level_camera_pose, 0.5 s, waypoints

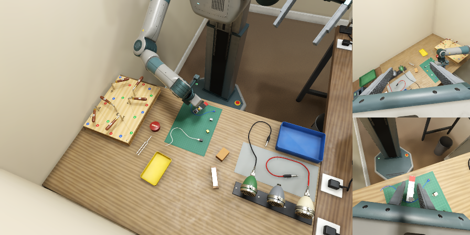R 57 1013 705, 37 88 29, 62 0 -78, 40. L 339 488 597, -56 64 -53, -63 8 77, 128. Camera 1056, -6 85 52, 100 8 0
R514753426537588529562500422040 L585622399444564447437508577128

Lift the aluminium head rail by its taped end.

R514760426537588529562500422038 L585622399444564447437509577128
